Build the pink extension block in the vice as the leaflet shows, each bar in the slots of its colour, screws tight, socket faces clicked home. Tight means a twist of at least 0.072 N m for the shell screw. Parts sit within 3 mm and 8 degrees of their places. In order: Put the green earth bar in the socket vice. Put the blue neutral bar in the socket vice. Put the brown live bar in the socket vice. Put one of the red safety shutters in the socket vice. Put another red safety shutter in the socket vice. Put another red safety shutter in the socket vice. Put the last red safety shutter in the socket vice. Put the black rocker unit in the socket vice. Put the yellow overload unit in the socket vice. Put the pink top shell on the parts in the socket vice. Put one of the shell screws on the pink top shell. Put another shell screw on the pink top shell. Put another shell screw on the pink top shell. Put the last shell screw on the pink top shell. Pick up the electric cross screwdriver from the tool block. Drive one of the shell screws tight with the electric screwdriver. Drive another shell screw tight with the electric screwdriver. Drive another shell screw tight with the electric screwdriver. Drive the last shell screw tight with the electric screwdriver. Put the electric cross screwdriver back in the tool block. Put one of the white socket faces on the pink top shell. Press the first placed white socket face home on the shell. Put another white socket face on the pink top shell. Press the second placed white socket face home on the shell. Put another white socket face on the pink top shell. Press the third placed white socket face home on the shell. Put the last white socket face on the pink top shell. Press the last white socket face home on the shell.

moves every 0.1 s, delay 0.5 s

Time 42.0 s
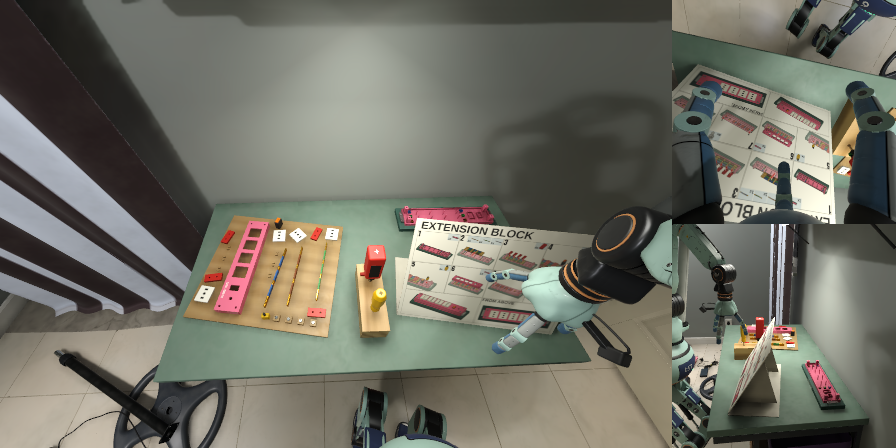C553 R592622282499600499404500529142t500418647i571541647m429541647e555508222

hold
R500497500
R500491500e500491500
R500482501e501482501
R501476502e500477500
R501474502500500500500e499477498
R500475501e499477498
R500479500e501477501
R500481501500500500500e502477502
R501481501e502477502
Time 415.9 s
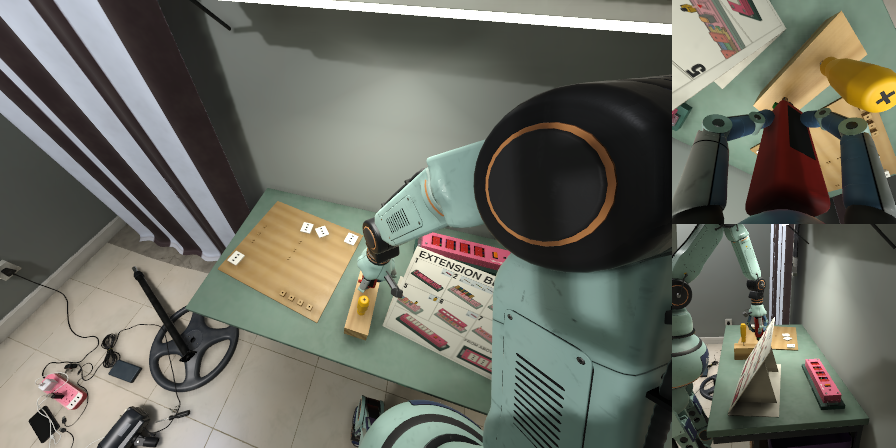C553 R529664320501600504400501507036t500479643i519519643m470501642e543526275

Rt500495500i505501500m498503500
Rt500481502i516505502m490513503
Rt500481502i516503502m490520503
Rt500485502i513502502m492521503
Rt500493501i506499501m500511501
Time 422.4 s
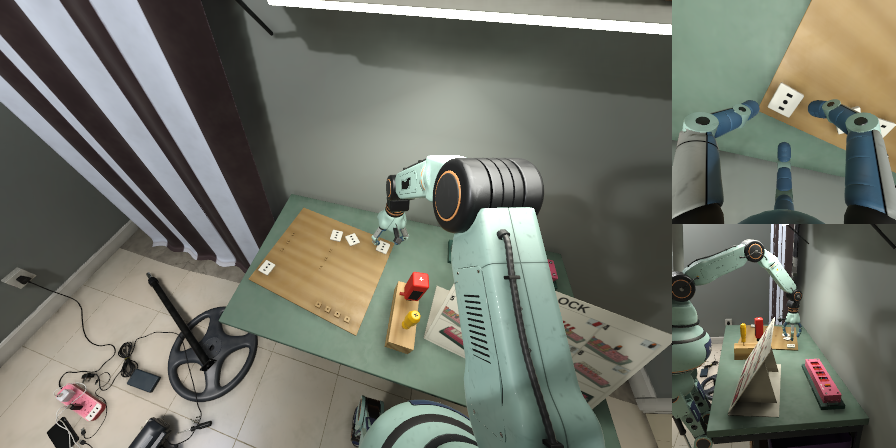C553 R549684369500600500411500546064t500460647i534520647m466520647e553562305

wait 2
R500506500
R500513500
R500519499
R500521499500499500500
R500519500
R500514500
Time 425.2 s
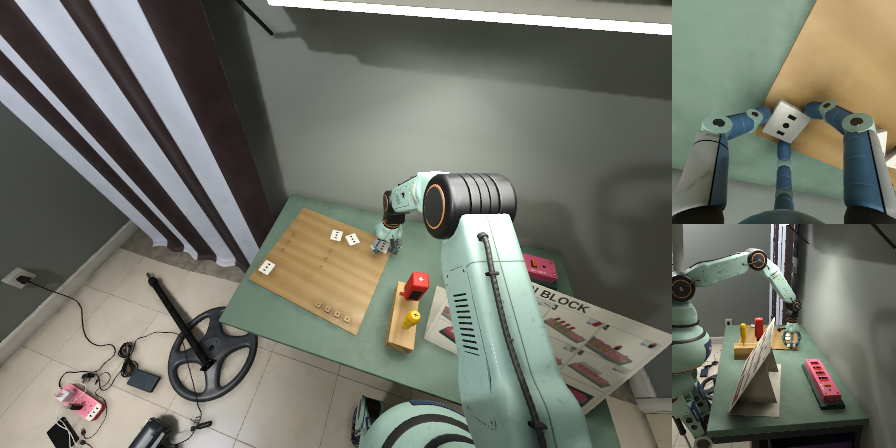C553 R549697369500600500411500545049t500475647i531518647m468519647e553571309

R500493500i489495497
R501483500500501500500
R506471499500505500500
R513465497499510500500
R528471495499521500500
R543481492499532500500
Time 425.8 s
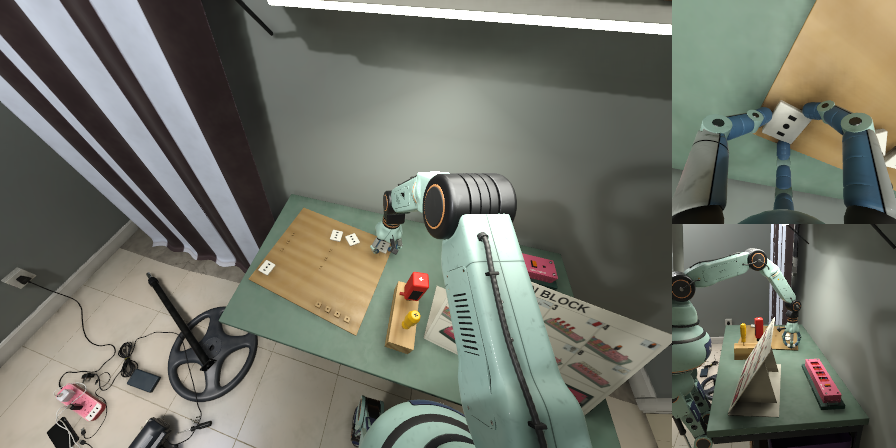C553 R549697369500600500411500545045t500476646i529516646m470517646e553571309

R551490492500538500500
R553493492500540500500
R552495491499539500500
R551495491499539500500
R551495491499539500500
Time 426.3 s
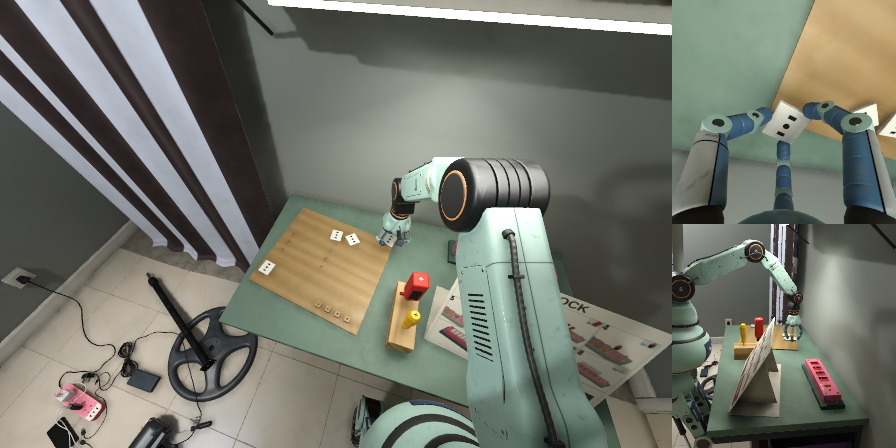C553 R556684368500600500420500560045t500476645i529516646m470517646e557561305

R552495491499539500500
R551496492499538499500
R553496492500539499500
R552497491500539499500
R552498491499539499500
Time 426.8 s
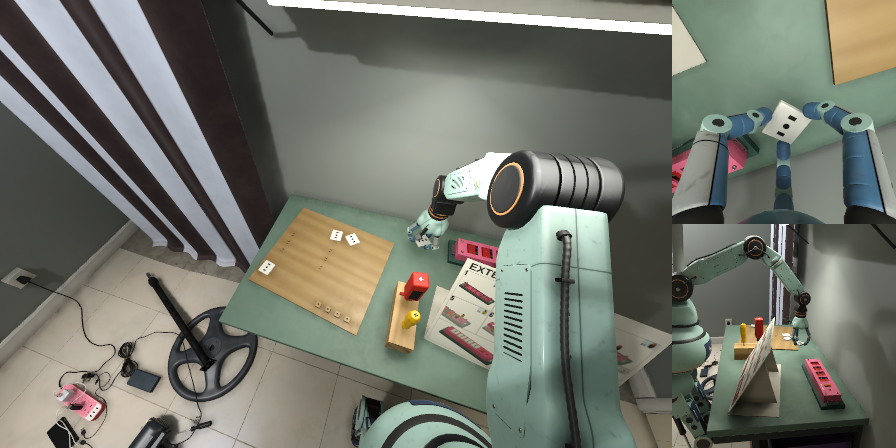C553 R583679363500600499481501598045t500476645i529516646m470517646e572557301

R552499491499539499500
R551499492500538499500
R552500491499539499500
R551500491499539499500
R550500491499538499500
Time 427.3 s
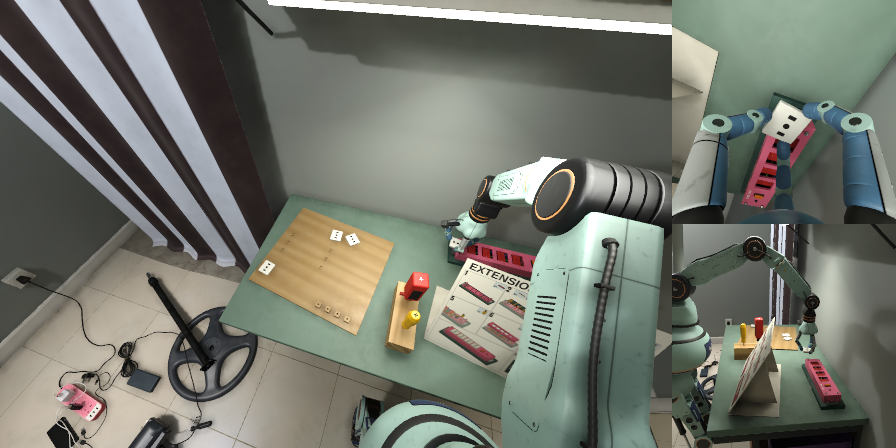C553 R611677359499600499552502586045t500476645i529516646m470517646e587558298

R549500492500536498500
R543500493500532498500
R535501494500526499500
R524508496500518499500
R513514498500510499500
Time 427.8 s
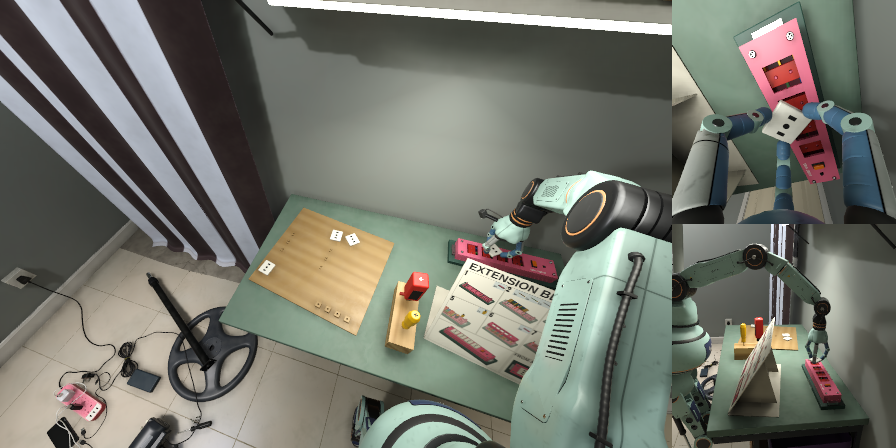C553 R640677354499600497596502528045t500476645i529516646m470517646e601566294

R505514499500504499500
R502511500
R500507500500500500500
hold
hold
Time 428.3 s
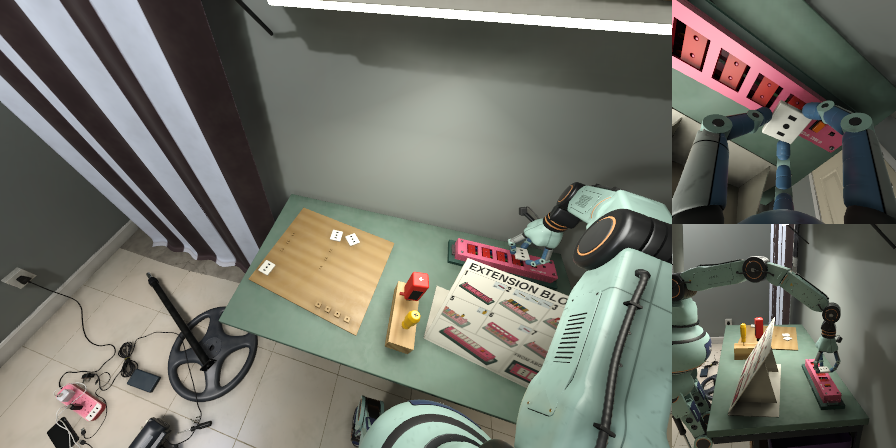C553 R661678350499600497597500475045t500476645i529516646m470517646e612578292

hold
hold
hold
hold
R501502500501500499500
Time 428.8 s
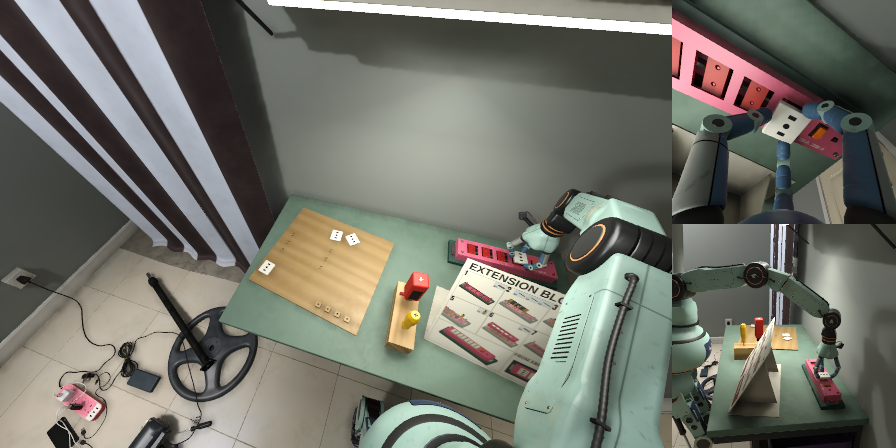C553 R662683350499600497596500471045t500476645i529516646m470517646e613582292

R503504500502500498500
R503505500
R501505500
R501504500
R500503500
R500502500
Rt500504499i492496498m508496498
Rt500502499i497499499m503499499
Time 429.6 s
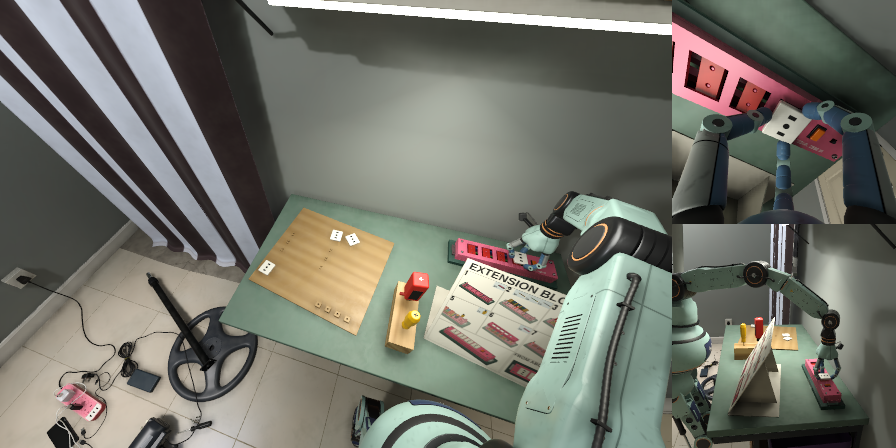C553 R663685350501600498596499471045t500476645i529516646m470517646e613581292

Rt500499500i501501500m499501500
Rt500497500i503502500m497502500
Rt500495500i504503500m496503500
Rt500486500i507505500m493505500
Rt500488500i504503500m496504500
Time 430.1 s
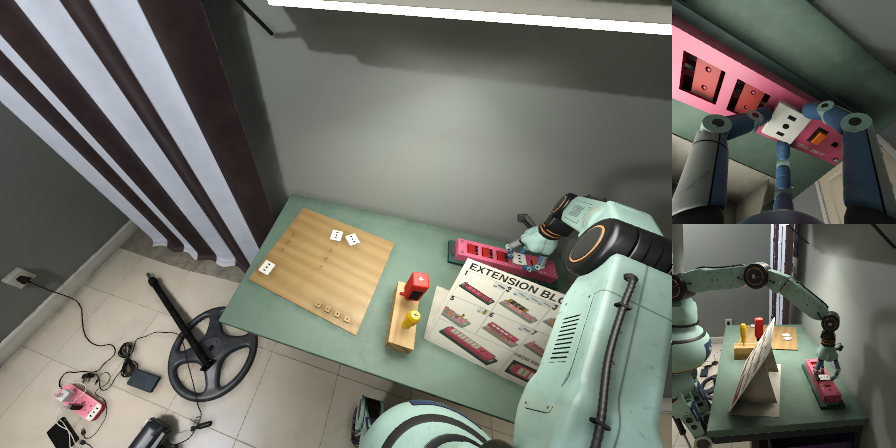C553 R663686350501600498596499471045t500476646i529516646m469516646e613583292

Ri501501500m500501500
Rm503499500
R500497500t500500501
R500493500
R500491500
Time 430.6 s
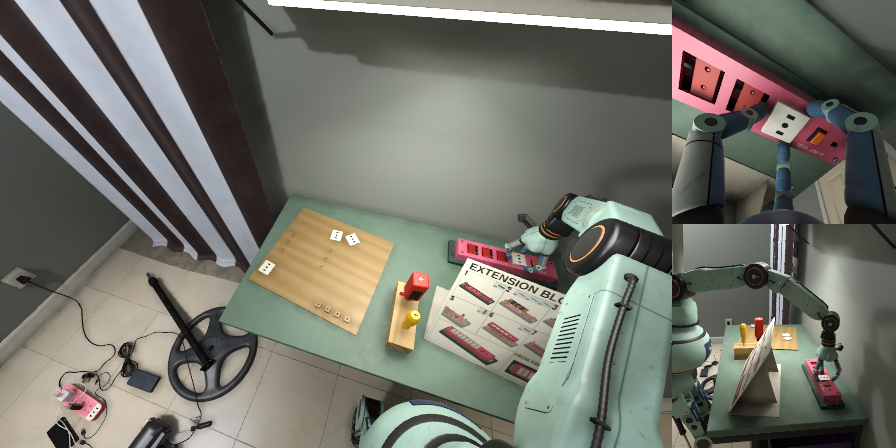C553 R663686350501600498596499471061t500466646i535519646m464520646e613583292

R500492500
R500495500
hold
hold
hold
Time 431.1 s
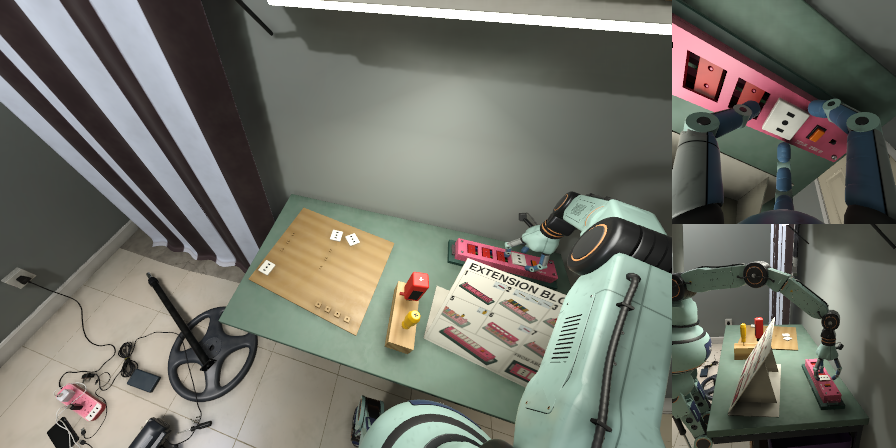C553 R663684350501600498596499471063t500461647i535519646m466520646e613582292

hold
R506500498
R512500495
R518500493
R522500493
R518502494
R511505496
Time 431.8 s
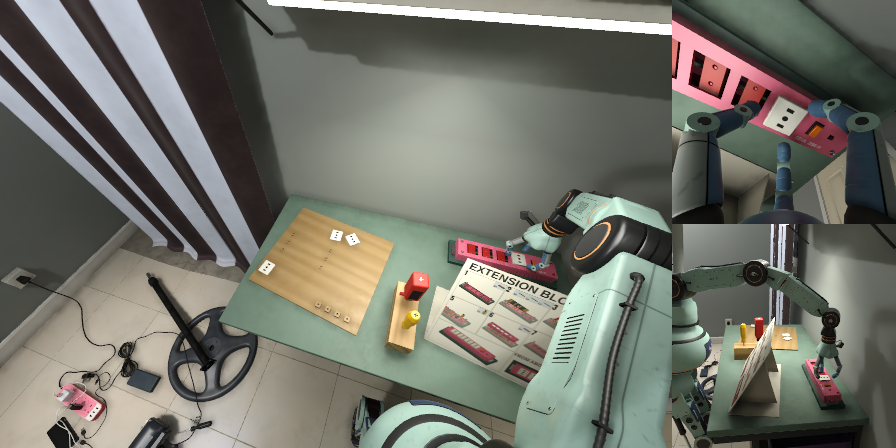C553 R663682350501600498596499471063t500461647i535519646m466520646e613580291

R505508498
R501510500
R500511500500500499500
R501513500
R501513500
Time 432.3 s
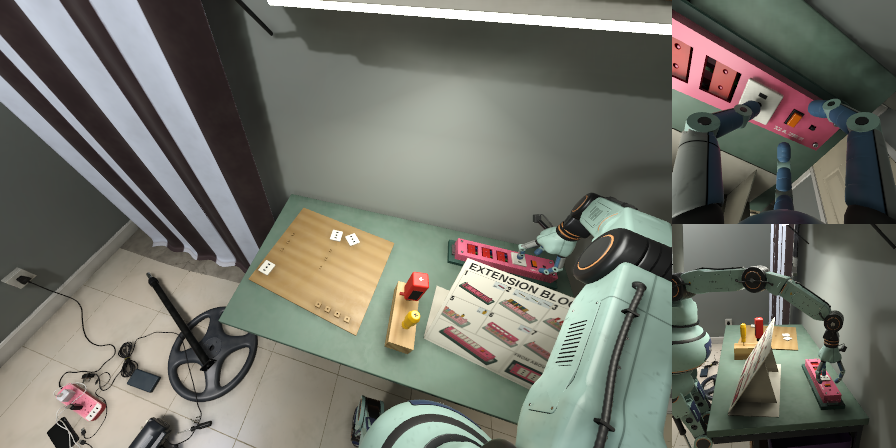C553 R672683347501600499596499471063t500461647i535519646m466520646e617585289

R501511500t500499501
R501505500
R501498500
R500493500
R500490501t500500501
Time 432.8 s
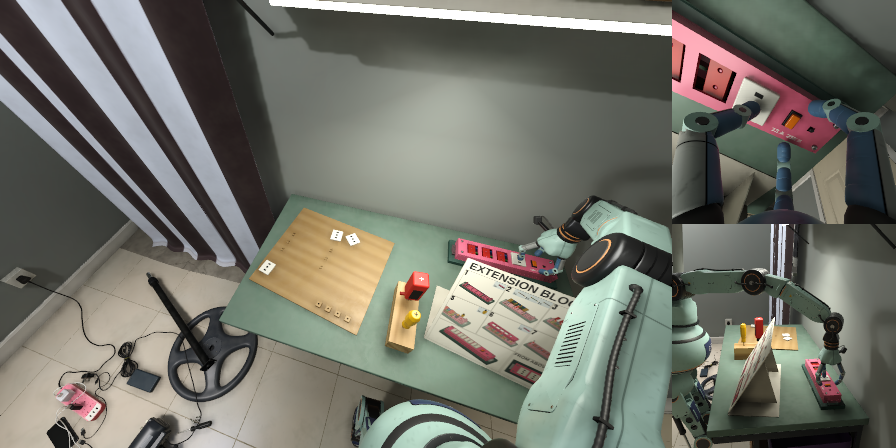C553 R673684347500600500596500471063t500461646i535519646m466520646e619588289

R500493500t500501500
R500498500
hold
hold
R492500501500499500500
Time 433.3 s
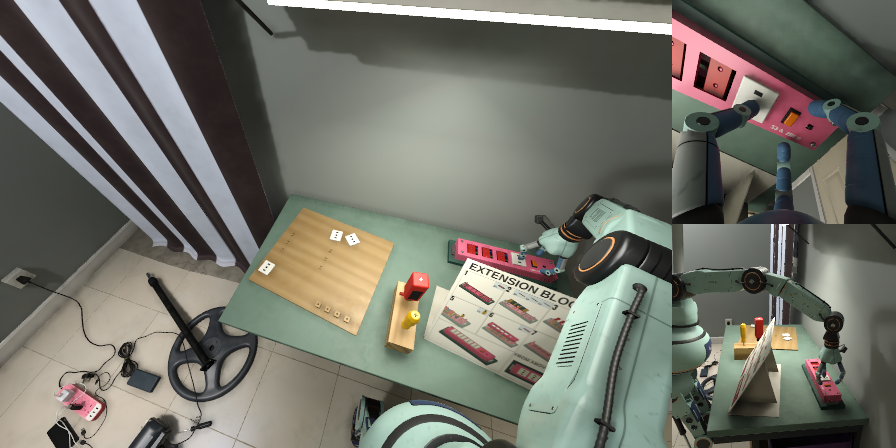C553 R673682346501600499596499471063t500460647i535519646m466520646e618586288

R483500503500498500500
R468500507500496500500
R455500509500494500500
R446500511500493500500
R441500512500492501500
